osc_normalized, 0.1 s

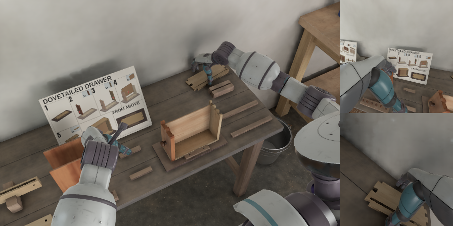R 977 -184 31, 1 0 -100, 99 15 1, 104, tips 21 -5 153, 30 120 155, 6 120 154. L 588 414 348, 21 -46 -86, -87 -49 5, 109, tips 21 7 153, 30 -123 155, 6 -123 154. Base. Camera -43 493 1266, 56 -26 -79, -46 -89 -3

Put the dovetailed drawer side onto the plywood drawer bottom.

[0.002, -0.001, -0.037, 0.000, 0.000, 0.000, -0.76, 0.000, 0.000, 0.000, 0.000, 0.000, 0.000, 0.000, 0.000, 0.000, 0.000, 0.000, 0.000, 0.000, 0.000, 0.000, -0.84, 0.000, 0.000, 0.000, 0.000, 0.000, 0.000, 0.000, 0.000, 0.000, 0.000, 0.000, 0.000]
